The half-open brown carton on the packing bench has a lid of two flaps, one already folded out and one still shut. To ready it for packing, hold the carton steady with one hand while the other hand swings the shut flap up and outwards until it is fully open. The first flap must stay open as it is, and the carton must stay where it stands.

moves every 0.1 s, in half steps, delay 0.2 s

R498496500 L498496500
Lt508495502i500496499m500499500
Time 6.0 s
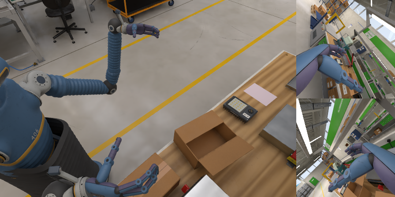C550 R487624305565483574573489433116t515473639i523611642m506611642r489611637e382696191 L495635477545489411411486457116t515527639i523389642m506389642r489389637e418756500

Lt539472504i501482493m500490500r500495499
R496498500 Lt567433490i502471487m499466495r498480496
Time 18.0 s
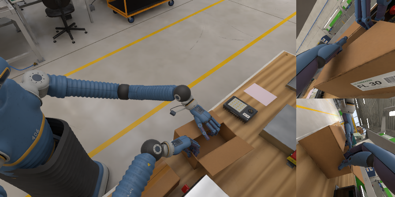C550 R542708342551585492573462557003t515531644i523549643m506550643r490552638e431666229 L565715375527592473435539566000t573390590i522420620m505416628r487423622e451735469

Rt501513499i499495497m500497499 L494462512r500500499
Rt501511499 L492452512498500498500
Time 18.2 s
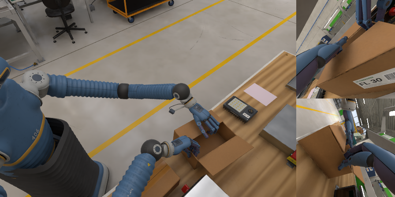C550 R542709342551585492573462557003t515532644i523550642m506551642r489552638e431666229 L564713376527592473435539566000t573390590i522420620m505416628r487422622e451734470

Ri498494498 L490446514
L486442520496498498500
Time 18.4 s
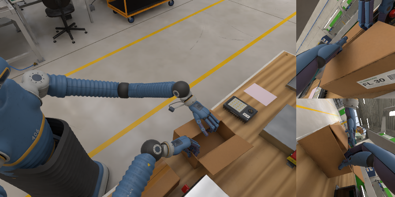C550 R542709342551586492573462557002t515533644i523550642m506551642r489553638e431666229 L564711377527592473435538566000t573390590i522420620m505416628r487422622e452733470

L484440526496498496500
L478444536496500496500
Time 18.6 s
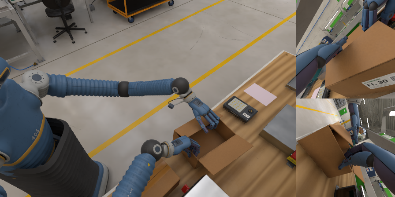C550 R542709342551586491573462557002t514533644i523550642m506551642r489553638e431666229 L563705378528592472436540565000t573390590i522420620m505416628r487422621e452731471

L472450544496500496500
L470462552
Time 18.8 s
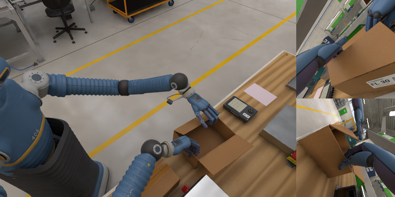C550 R542709342551586492573462557002t514533644i523550642m506551642r489553638e431666229 L561698382530591471436542564000t573390590i522420620m505416628r487422621e452729475

L466476556496500498500r500500501
L465492558496502496500
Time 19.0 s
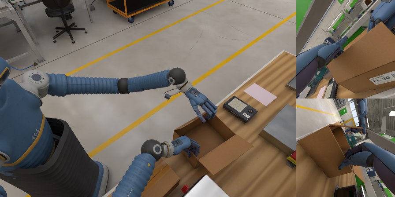C550 R542709342551586492573462557002t514533644i523550642m506551642r489553638e431666229 L558693387531590469436544564000t573390590i522420620m505416628r487422621e450729479

L465504560496500496500
L466514554
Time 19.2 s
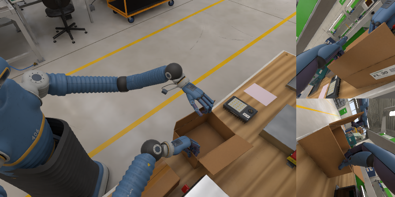C550 R542709342551586492573462557002t514533644i523550642m506551642r489553638e431666229 L556692391531590468436544563000t573390590i522420620m505416628r487422622e449729482

L470524550498500498500
L476534540498500498500
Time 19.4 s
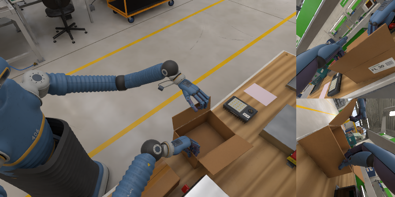C550 R542709342551586491573462557002t514533644i523550642m506551642r489553638e431667229 L551693399533588467437547562000t573390590i522420620m505416628r487422622e443733490

L480536530496500498500
L484532520498500498500
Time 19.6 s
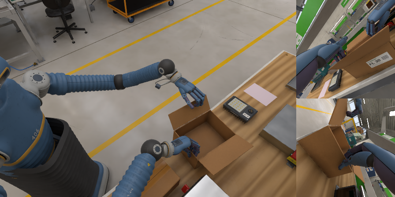C550 R542709342551586491573462557002t514533644i523550642m506551642r489553638e431667229 L549696404534588466438548562000t573390590i522420620m505416628r487422622e438736494

L490526514
L494518508500500498500r500500499
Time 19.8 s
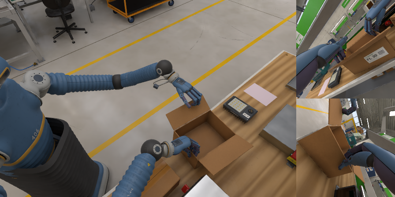C550 R542709342551586491573462557002t514533644i523550642m506551642r489553638e431667229 L547699406534587465438549562000t573390590i522420620m505416628r487422622e436738495

Rt503510500 L496512504
hold
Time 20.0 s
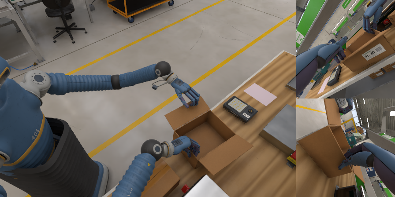C550 R542709342551586491573462557002t514533644i522550642m506551642r489553638e431667229 L546703408535587465438549561000t573390590i522420620m505416628r487422622e433741497

hold
L496496498
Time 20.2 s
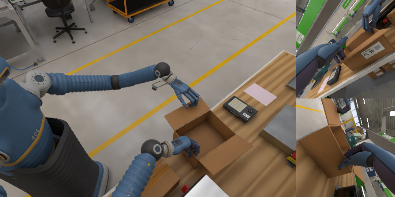C550 R542709342551586491573462557002t515533644i522550642m506551642r489553638e431667229 L546704409536587465439550561000t573390590i522420620m505416628r487422622e432741498

hold
hold
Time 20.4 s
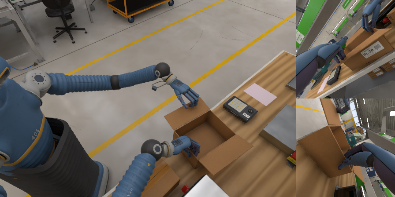C550 R542709342551586491573462557002t515533644i522550642m506551642r489553638e431667229 L546704409535587465439550561000t573390590i522420620m505416628r487422622e432741498

hold
hold
L498494496
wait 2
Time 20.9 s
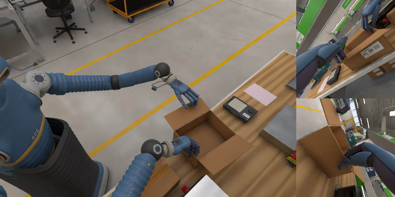C550 R542709342551586491573462557002t515533644i522550642m506551642r489553638e431666229 L546704409535587465439550561000t573390590i522420620m505416628r487422622e432741498

hold
Rt501505500i500498499m500498499r500499499 L500480500
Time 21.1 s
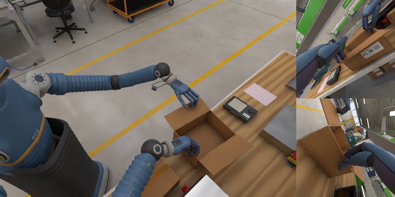C550 R542709342551586491573462557002t515533644i522550642m506551642r489553638e431666229 L546704409535587465439550561000t573390590i522420620m505416628r487422622e432741498

Rt500499500i500499500m500499500r500499500 L500462502
R498492498i500501500m500501500r500501500 L500446506
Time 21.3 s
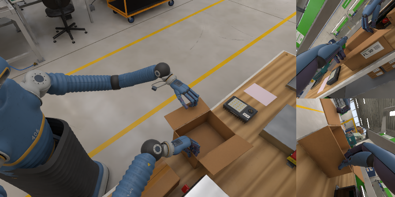C550 R542709342551586491573462557002t515533644i522550642m506551642r489553638e431666229 L546704409535587465439550561000t573390590i522420620m505416628r487422622e432741498

R498484498r500501500e502492504 L502438510
R498462498t500499500i500501500m500502500r500502500e502480506 L506436514
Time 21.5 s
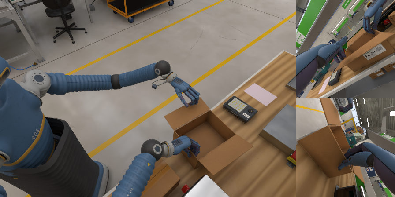C550 R542709342551586491573462557004t515532644i523550643m506551642r489553638e431666229 L546698409535587465439550561000t573390590i522420620m505416628r487422622e435738498

R494440500i500502500m500502500r500502500e498470502 L508436520
R490420504t500495501i500505500m500505500r500505500e498462504 L508442524
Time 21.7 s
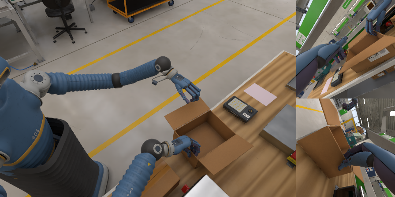C550 R542706342551586491573462557005t515531644i523551642m506552642r489554638e431664229 L547692411535587465439550561000t573390590i522420620m505416628r487422622e437734498

R484404506t500491501i500509500m500508500r500507500e498452508 L510442528
R476398510t500489500i500511500m500510500r500510500e496450506 L514446532
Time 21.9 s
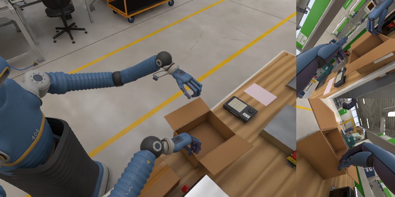C550 R542698342551585492573462557009t515530644i523553642m506554642r489556638e430660229 L548686413535587465439550561000t573390590i522420620m505416628r487422622e439731498

R468402514t500488500i500511500m500511500r500510500e496450510 L514448534
R458418520t500488499i500511500m500511500r500511500e496460508 L514458532
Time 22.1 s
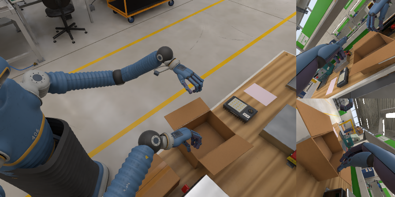C550 R540687343551585491573462557022t515523645i523560643m506560642r489562638e430653229 L550680417535587465439550561000t573390590i522420620m505416628r487422622e441727498

R454422524t500490500i500509500m500509500r500509500e498464510 L514456532
R456450522r500505500e500478508 L510470524500500500500
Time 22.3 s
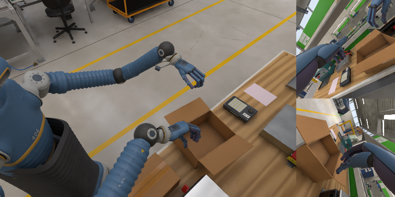C550 R537681345551586491573462557033t515517645i523565642m506566642r489567638e429651230 L551678420535587465439550561000t573390590i522420620m505416628r487422622e441726498

R466468516t500498500e500484506 L506476516
R480486508e502492506 L502488508
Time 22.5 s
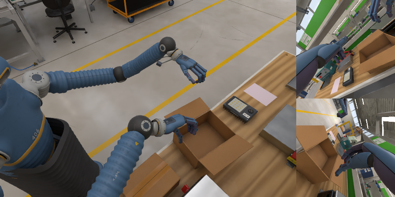C550 R531673349551585492573462557047t514510645i523572643m506572642r489574638e428645231 L553673424535587465439550561000t573390590i522420620m505416628r487422622e443721499

hold
R496496498502500500500
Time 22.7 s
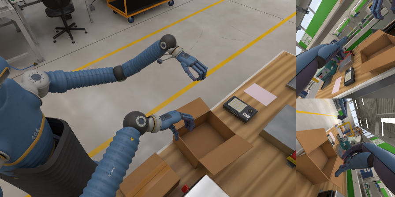C550 R529672349551585491573462557048t514510644i523572643m506573642r489574638e428644231 L554672425535587465439550561000t573390590i522420620m505416628r487422622e443721499

hold
hold
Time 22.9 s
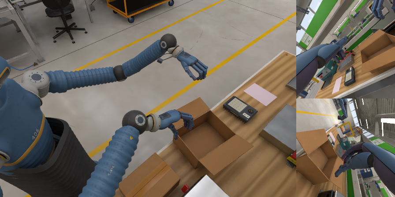C550 R529671350551585491573462557047t514510644i523572643m506573642r489574638e428644231 L554672425535587465439550561000t573390590i522420620m505416628r487422622e443720499

hold
L498496498
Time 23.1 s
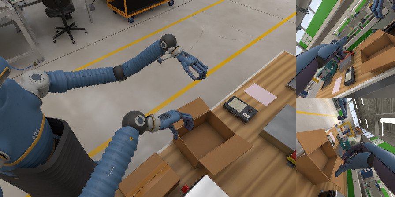C550 R529672350551586492573462557047t514510644i523572643m506573642r489574638e428644230 L554672425535587465439550561000t573390590i522420620m505416628r487422622e443720499

hold
R498496496
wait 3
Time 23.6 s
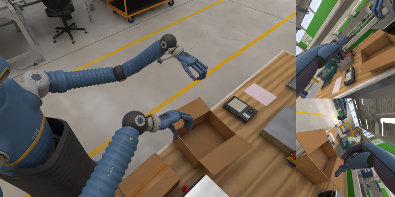C550 R529672350551586492573462557047t514510644i523572643m506573642r489574638e428644230 L554672425535587465439550561000t573390590i522420620m505416628r487422622e443720499

hold
hold
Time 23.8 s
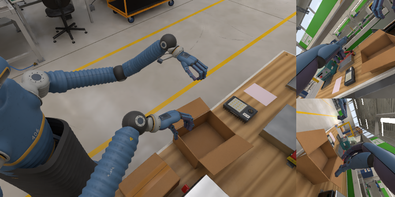C550 R529672349551586492573462557047t514510644i523572643m506573642r489574638e428644230 L554672425535587465439550561000t573390590i522420620m505416628r487422622e443720499

hold
hold
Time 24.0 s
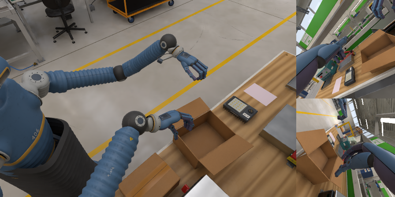C550 R529672349551586492573462557047t514510644i523572643m506573642r489574638e428644230 L554672425535587465439550561000t573390590i522420620m505416628r487422622e443720499

hold
hold
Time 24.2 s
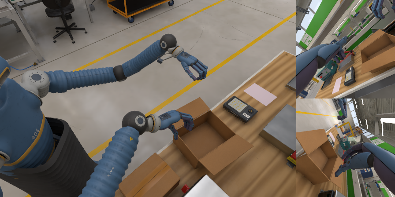C550 R529672349551586492573462557047t514510644i523572643m506573642r489574638e428644230 L554672425535587465439550561000t573390590i522420620m505416628r487422622e443720499

hold
hold
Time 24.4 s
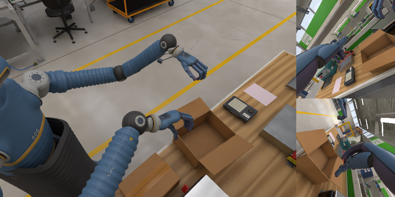C550 R529672349551586492573462557047t514510644i523572643m506573642r489574638e428644230 L554672425535587465439550561000t573390590i522420620m505416628r487422622e443720499

done
